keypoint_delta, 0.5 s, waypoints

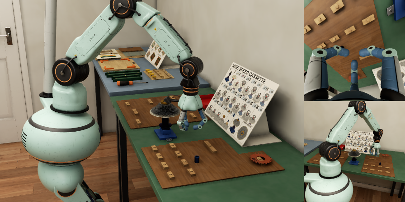R 142 604 1372, -1 100 1, 68 0 74, 28, tips 0 -22 132, 19 11 132, -19 11 132. Base. Camera 718, 0 33 94, 100 1 0

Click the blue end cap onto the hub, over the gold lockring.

R526548438511500487491499511i500500500m500500500
